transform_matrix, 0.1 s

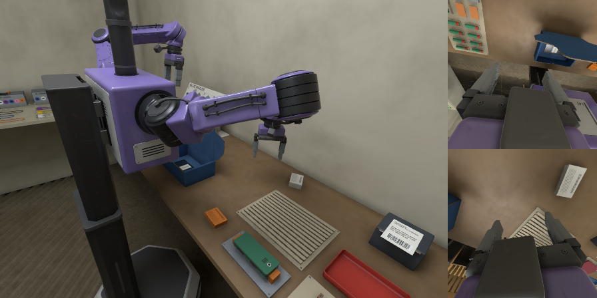R 478 -244 152, 0 0 -100, 74 -67 0, 92. L 327 259 363, -14 0 -99, 0 -100 0, 94. Base. Camera -148 -712 563, 57 68 -46, 78 -62 5
right matrix: 0.670 0.742 -0.002 0.478 0.742 -0.670 -0.002 -0.244 -0.003 0.000 -1.000 0.152; gripper: 0.092
left matrix: 0.990 -0.003 -0.144 0.327 -0.003 -1.000 0.000 0.259 -0.144 0.000 -0.990 0.363; gripper: 0.094
base: 0.000 0.000 0.000

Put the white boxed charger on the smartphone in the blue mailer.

right matrix: 0.670 0.742 0.000 0.477 0.742 -0.670 -0.002 -0.244 -0.001 0.002 -1.000 0.152
left matrix: 0.990 -0.003 -0.143 0.325 -0.003 -1.000 0.000 0.259 -0.143 0.000 -0.990 0.363
base: 0.033 0.000 0.001
